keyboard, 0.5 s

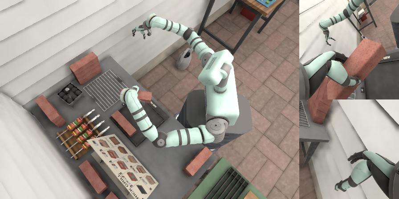R -14 1145 1061, 0 100 1, -94 0 33, 73, tips 13 -3 104, 20 81 105, 5 82 105. L -24 1089 531, 0 100 0, -20 0 -98, 50, tips 16 -9 105, 19 -72 105, 4 -71 106. Base. Camera 1295, 5 91 42, 100 -6 0

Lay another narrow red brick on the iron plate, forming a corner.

L> a12 f43 w3 q24 x15
